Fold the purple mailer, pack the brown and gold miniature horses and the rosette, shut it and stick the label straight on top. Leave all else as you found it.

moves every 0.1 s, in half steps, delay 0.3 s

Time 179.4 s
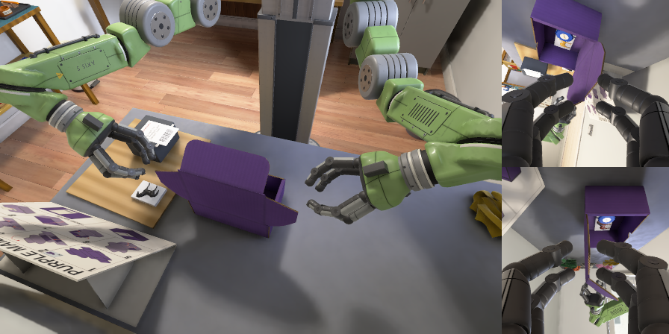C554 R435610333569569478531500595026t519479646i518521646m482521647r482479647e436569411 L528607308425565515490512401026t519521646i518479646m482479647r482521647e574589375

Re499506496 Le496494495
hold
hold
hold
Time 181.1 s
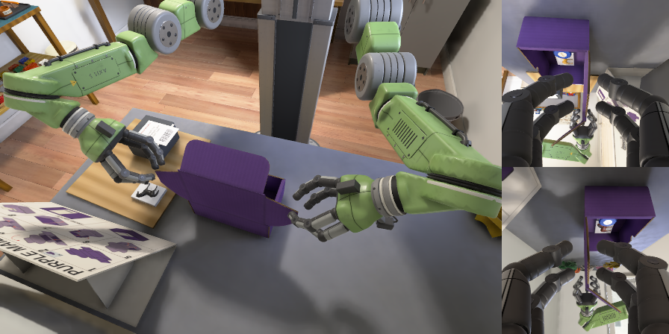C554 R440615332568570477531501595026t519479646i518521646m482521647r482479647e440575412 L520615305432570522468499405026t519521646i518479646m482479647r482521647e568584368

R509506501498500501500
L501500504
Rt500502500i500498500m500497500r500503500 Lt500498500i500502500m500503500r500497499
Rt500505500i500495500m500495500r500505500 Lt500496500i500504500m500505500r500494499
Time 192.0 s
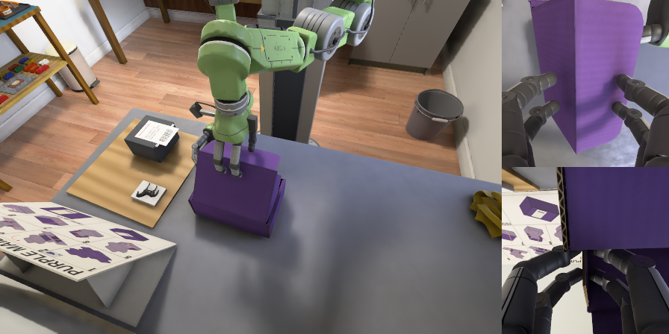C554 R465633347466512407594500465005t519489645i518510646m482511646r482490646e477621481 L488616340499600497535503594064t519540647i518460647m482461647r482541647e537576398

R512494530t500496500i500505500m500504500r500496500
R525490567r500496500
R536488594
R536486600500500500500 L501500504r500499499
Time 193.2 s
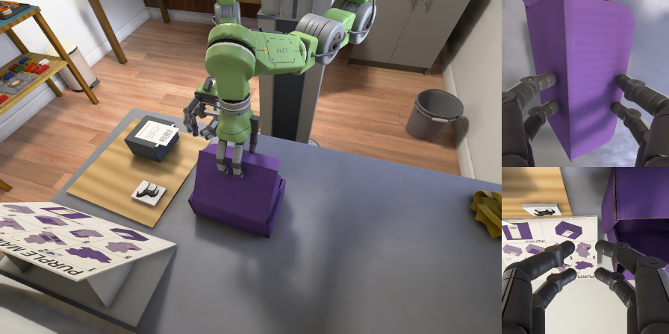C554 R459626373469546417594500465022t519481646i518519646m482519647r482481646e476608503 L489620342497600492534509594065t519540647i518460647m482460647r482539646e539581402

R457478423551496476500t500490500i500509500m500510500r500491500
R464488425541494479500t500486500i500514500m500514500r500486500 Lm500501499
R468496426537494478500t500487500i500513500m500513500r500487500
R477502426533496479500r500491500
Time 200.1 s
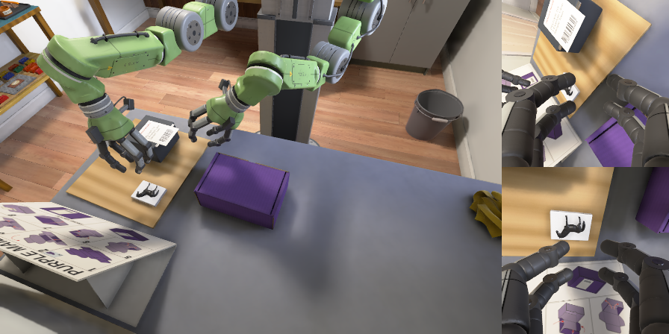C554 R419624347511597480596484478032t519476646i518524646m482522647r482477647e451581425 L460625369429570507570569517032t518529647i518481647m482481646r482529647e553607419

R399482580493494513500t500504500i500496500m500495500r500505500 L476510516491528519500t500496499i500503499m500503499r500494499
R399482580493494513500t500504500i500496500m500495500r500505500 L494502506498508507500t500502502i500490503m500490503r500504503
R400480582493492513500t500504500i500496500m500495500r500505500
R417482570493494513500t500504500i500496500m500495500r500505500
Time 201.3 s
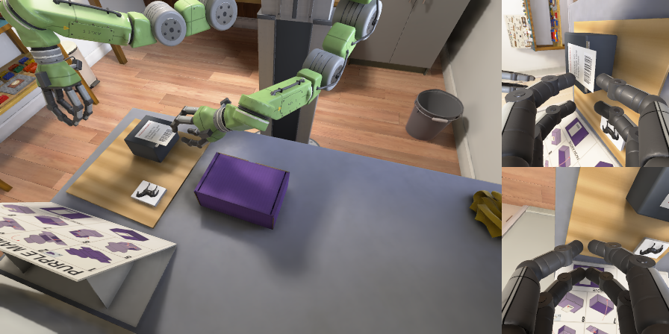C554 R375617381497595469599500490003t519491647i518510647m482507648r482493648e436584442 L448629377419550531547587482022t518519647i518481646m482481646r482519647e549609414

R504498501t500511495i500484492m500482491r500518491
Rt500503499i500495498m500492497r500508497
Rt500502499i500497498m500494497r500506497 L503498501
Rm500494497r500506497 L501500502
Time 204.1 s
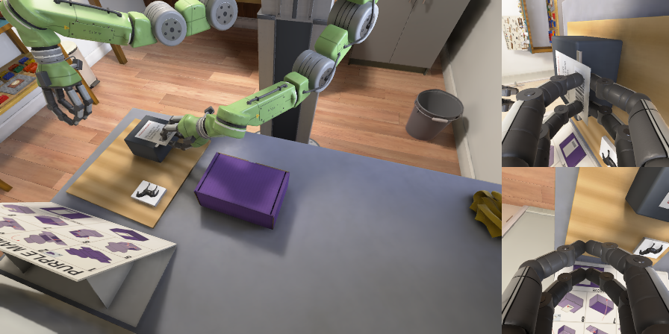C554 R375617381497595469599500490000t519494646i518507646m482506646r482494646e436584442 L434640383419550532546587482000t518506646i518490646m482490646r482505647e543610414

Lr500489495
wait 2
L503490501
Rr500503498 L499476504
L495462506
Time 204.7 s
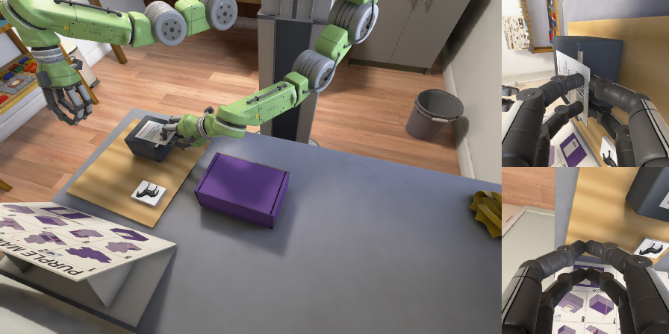C554 R375617381497595469599500490000t519494646i518507646m482506646r482494646e436584442 L434640383419550532546587482000t518505646i518491646m482491646r482504646e543610414

Rm500497498 L491452505
L489444506
L488440508
L488428508
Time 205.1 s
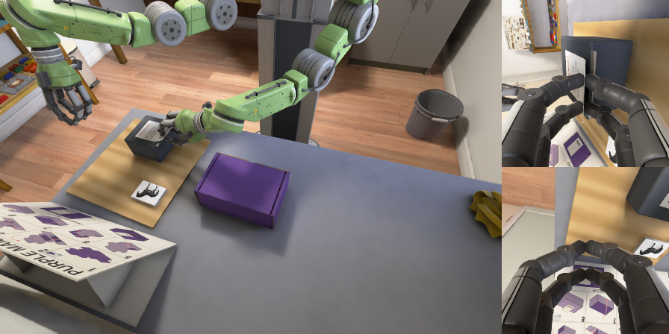C554 R375617381497595469599500490000t519494646i518507646m482506646r482493646e436584442 L433635384420550532547587482000t518504645i518492646m482492646r482504646e542609414

L491418505
L517428488500494500500
L549450468500486500500
L582474447500480500500
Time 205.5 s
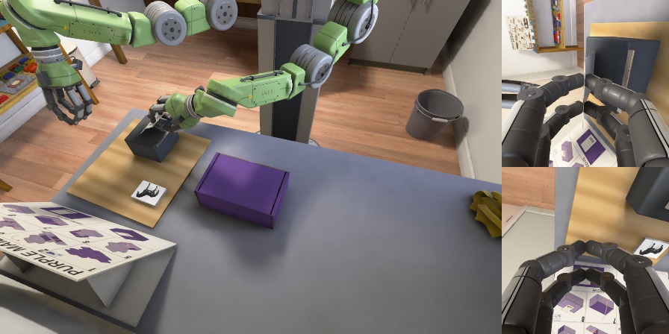C554 R375617381497595469599500490000t519494646i518507646m482506646r482493646e436584442 L430622385420550532547587482000t518504645i518492646m482492646r482504646e540606413

L600488433500476500500
L609498428500472500500
L609500426500470500500
L609500426500470500500
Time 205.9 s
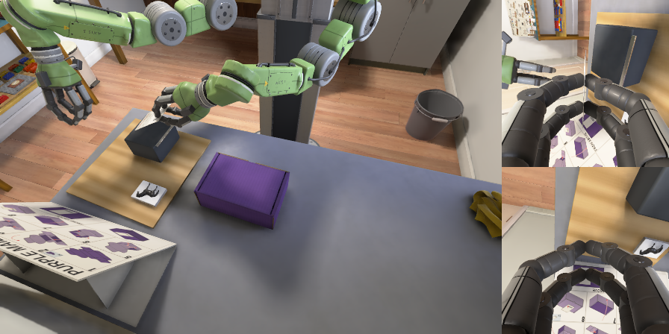C554 R375617381497595469599500490000t519494646i518507646m482506646r482493646e436584442 L441613377417550523549586487000t518504645i518492646m482492646r482504646e544605414

L607500428500472500500
R508498498 L599500435500470500500
R518498492500498500500 L587502443500468500500
R548502474502494499500 L563502461500466500500
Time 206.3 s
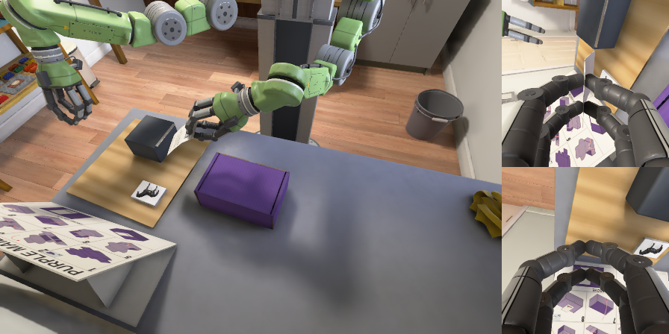C554 R375617381497595469599500490000t519494646i518507646m482506646r482493646e436584442 L464612361414550505550587498000t518504645i518492646m482492646r482504646e557608418

R582504455504490499500 L540504479498466501500
R603508442506490498500 L521504493498464501500
R607506441506490498500 L513504500500462500500
R607506441506488498500 L509504503500462500500
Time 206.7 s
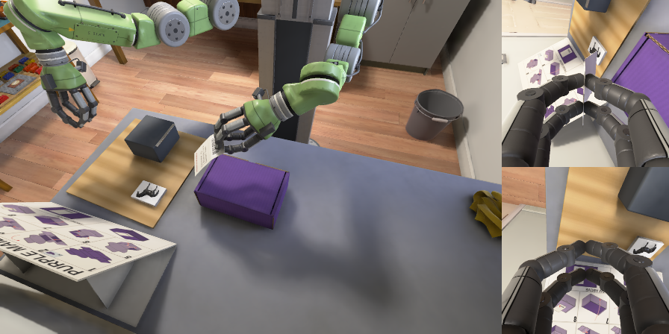C554 R382618377498595470600500492000t519494646i518507646m482506646r482493646e439585441 L479613350415550485549587509000t518504645i518492646m482492646r482504646e564610423

R605508442506488498500 L509506503500464500500
R605508440504488499500 L508506504500464500500
R605508440503490497500 L507504502500462500500
R607508441505490496500 L507504502500462500500
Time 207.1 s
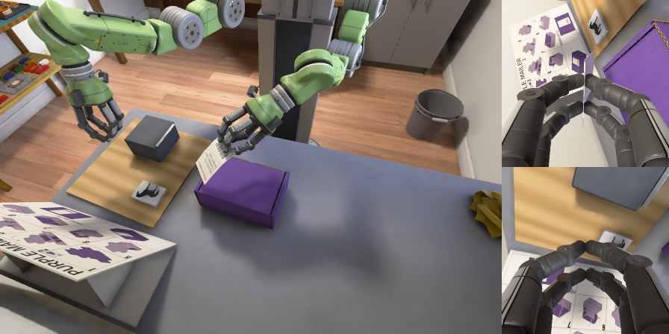C554 R404619365501597474600499500000t519494646i518507646m482506646r482493646e448586437 L482614349422550463545586522000t518504645i518492646m482492646r482504646e567612432

R605508442506488498500 L507504502498462501500
R605506440504488499500 L509504501497462499500
R605508442503488497500 L509504501499462498500
R605508442505490496500 L507504502500462500500
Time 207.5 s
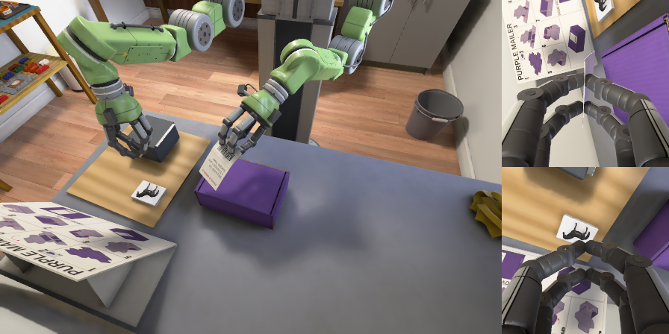C554 R426621352504598479600498508000t519494646i518507646m482506646r482493646e456586431 L484615348435550444538586534000t518504645i518492646m482492646r482504646e570613438

R605506442506490498500 L506504500500464500500
R605506440504490499500r500504499 L506504500500464500500m500512494r500490495
R602506443504488499500 L506504500500462500500
R570504463501492497500 L503502501498474501500
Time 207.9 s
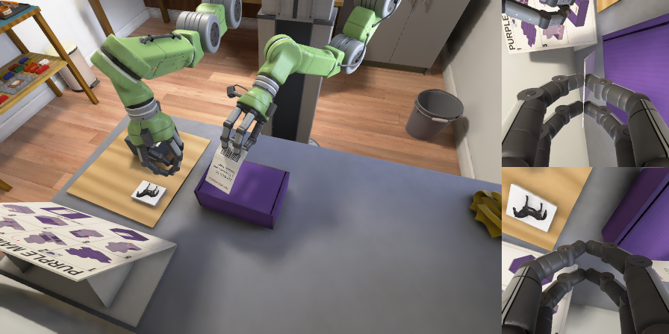C554 R448623339507598483599496516000t519494646i518507646m482506646r482493646e463583423 L485616348452550428528586542000t518504645i518492646m482492646r482504646e571613439

R529500487m500496499
L501498504500498500500
hold
hold
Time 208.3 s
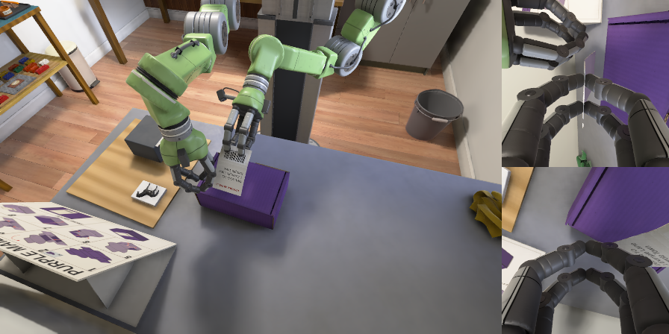C554 R465625329508599486597495522000t519494646i518507646m482507646r482494646e470579413 L487617347469550419518587546000t518504645i518492646m482492646r482504646e568613437

hold
hold
L500500500
R498500501 L500500500
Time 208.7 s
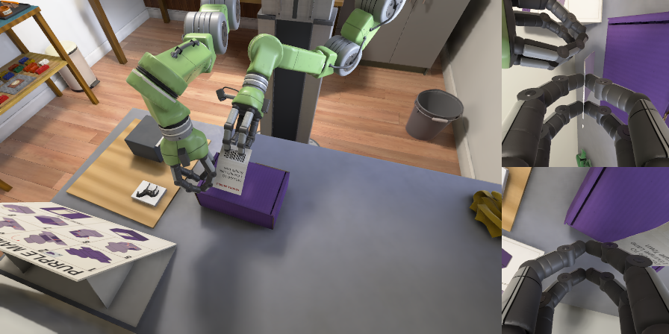C554 R465625330509599486597495522000t519494646i518507646m482507646r482494646e470579413 L487617348469550419518587547000t518504645i518492646m482492646r482504646e567613437

hold
hold
hold
R515504502 L498522501
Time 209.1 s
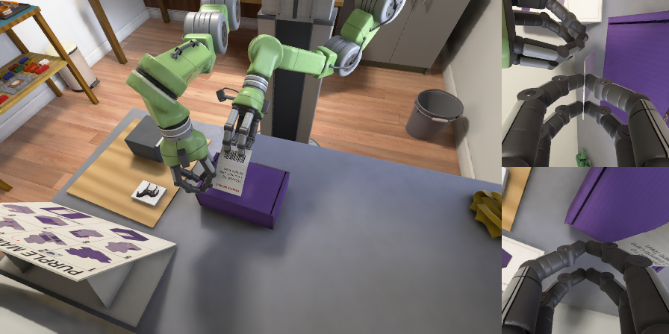C554 R465625329509599486597495522000t519494646i518507646m482507646r482494646e470579413 L487617347469550419518587547000t518504645i518492646m482492646r482504646e567613437

R530512501 L499544503
R538518501 L500550506
R538516501 L503540510
R536516501r500503498 L504536513
R534516500 L504530513
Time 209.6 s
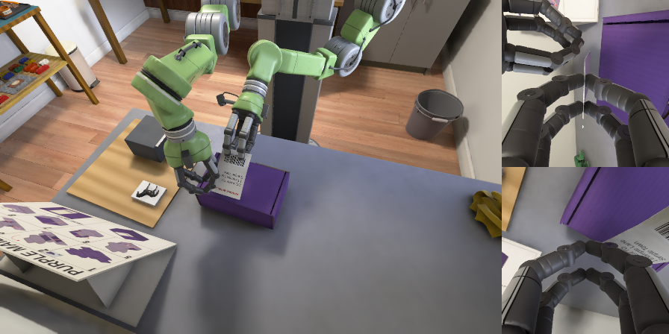C554 R468626329509599486597495522000t519494646i518507646m482507646r482494646e471580413 L486622347469550419518586547000t518504645i518492646m482492646r482504646e568614437

R534518500 L504526513
R532522501 L504520511t500495498
R521526502 L503512510
R513528502
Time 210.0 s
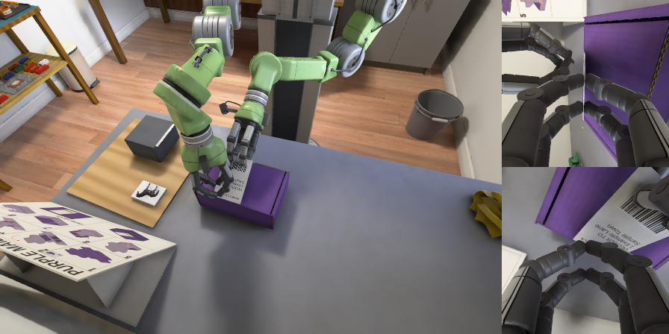C554 R475630329509599486597495522000t519494646i518507646m482506646r482493646e475582414 L487630349469550419518587547000t518504645i518492646m482492646r482504646e571615439

R505524503 L501498502
R501518502
R499512503t500502499
R501516502t500510495i500484492m500484491r500517492
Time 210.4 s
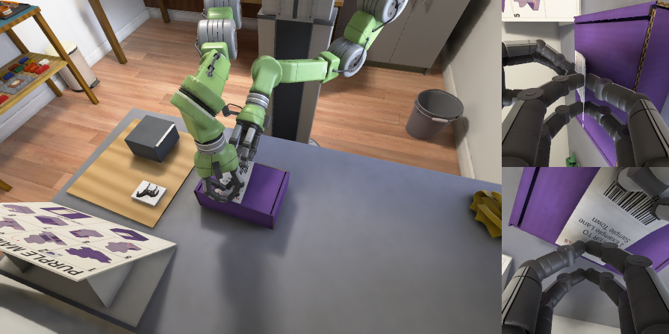C554 R480636329509599486597495522000t519494646i518507646m482506646r482493646e477585414 L488633351469550419518587547000t518505646i518493646m482492646r482504646e572616440

R501518502t500519489i500471483m500471482r500529482
Rt500523487i500466478m500466477r500534477
Rr500534477
hold
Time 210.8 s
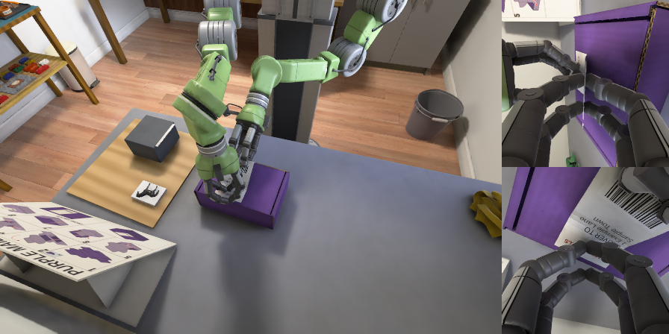C554 R480637329508599485597495522000t519495645i518507645m482505645r482494645e477585414 L488632351469550419518587547000t518505646i518493645m482492645r482504646e572616440

Rm500466477 Lt500495498i500507497m500509496r500493497
L502496506t500498500i500503499m500503499r500497499
L502494508t500501500i500499500m500499500r500501500
Rr500535477 Lt500501499m500498500
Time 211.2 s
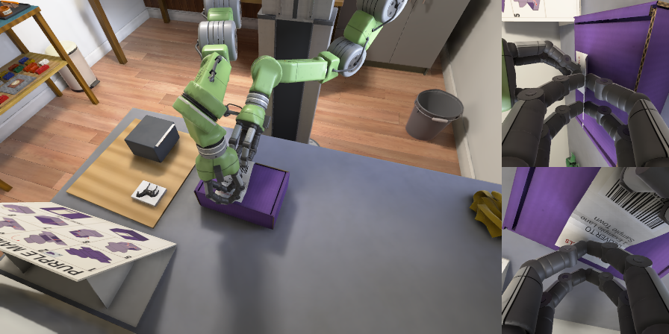C554 R480638329508599486597495522000t519497644i518506645m482505645r482495645e477585414 L488633351469550419518587547000t518505646i518493645m482492645r482504646e572616440

Rm500465477 L502496506t500501499i500498500m500497500r500501499
Lt500501499i500497500m500497500r500501499
Lt500505499i500493500m500494500r500506499
Lt500510499i500490501m500490501r500512499
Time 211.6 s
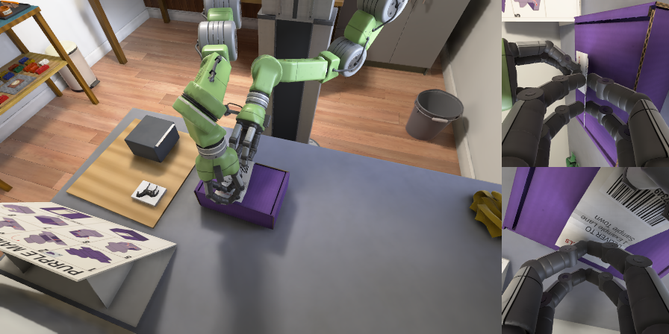C554 R480638328508599486597495522000t519497644i518506645m482505645r482495645e477585414 L488632351469550419518587547000t518508647i518492645m482492645r482507647e572616440

Lt500510499i500492501m500493501r500512499
Lt500508499r500509499
L504498505r500505498
L507496515i500501500m500501500r500501499
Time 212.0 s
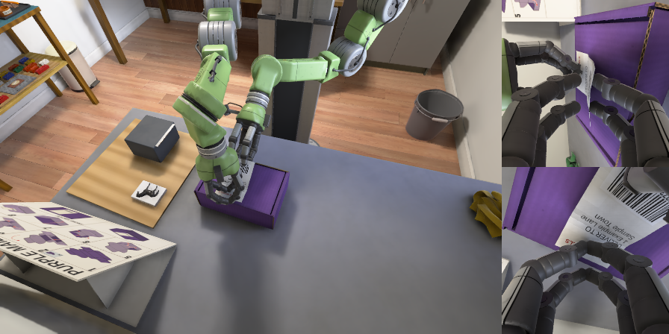C554 R480638329508599486597495522000t519497644i518506645m482505646r482495646e477585414 L488632351469550419518587547013t518515647i518486646m482485646r482515647e573616440

L510496524t500494499i500506498m500506498r500492498
L513494529t500490497i500511496m500511496r500486496
L513494534t500489497i500512496m500512496r500485496
L513494534t500492497
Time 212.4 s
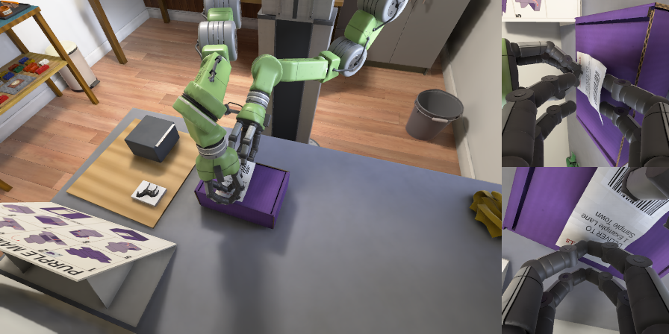C554 R480638329509599486597495522000t519498644i518507645m482505646r482495646e477585414 L488632352469550419518587546026t518524646i518482646m482482646r482524646e573616440

L513492534t501495499i500503500m500503500r500494499
L516492537t500499501i500499501m500499501r500501501
L526488536504500499500t500501501m500498501
L556478512511500494500i500499500m500499500r500501500
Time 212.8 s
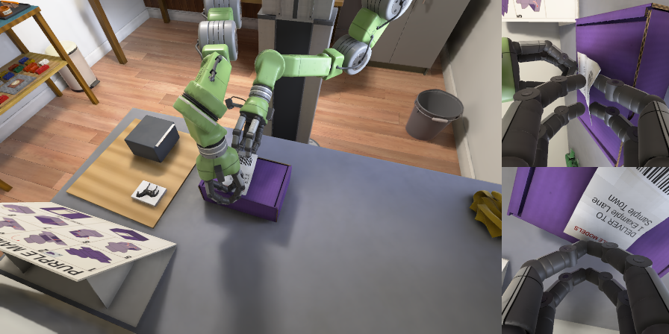C554 R481637329509599486597494522000t519497645i518506645m482505646r482495646e477585414 L490631357469550419518587546004t518514644i518494642m482494642r482511644e577615442

L587468483520500491500t500500499i500500499m500500499r500499499
L606464464524500490500t500501499i500500499m500500499r500500499
L613462460526500490500t500502500i500498500m500498500r500502500e487482531
L615462460528498489500t500503500i500497500m500497500r500503500e465492515
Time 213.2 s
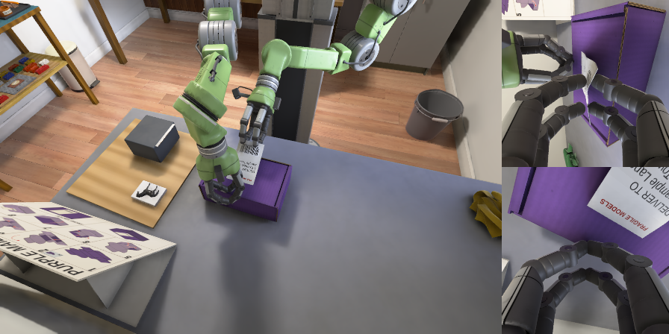C554 R480637329509599486597495522000t519497644i518507645m482505646r482495646e477585414 L497628363469553421519585549004t518513645i518493643m482493643r482511645e584613445

Re499510504 L607464460526500490500t500508501i500491501m500491501r500508500e456486499
L567476475517500493500t500514502i500482503m500482503r500518502
L524492490t500519502i500477503m500477503r500526502
Lt500516502i500479503m500479503r500528501
